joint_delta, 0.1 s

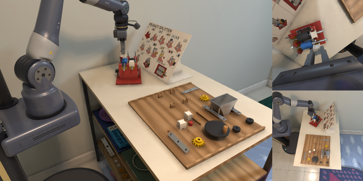R joints -10 36 76 0 68 50, 542 89 1041, 0 0 -100, -64 -77 0, 22. Torso joints 550. Base. Camera -93 -791 1423, 54 67 -51, 76 -65 -3

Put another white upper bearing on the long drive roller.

R498504500501495500478 B500500500
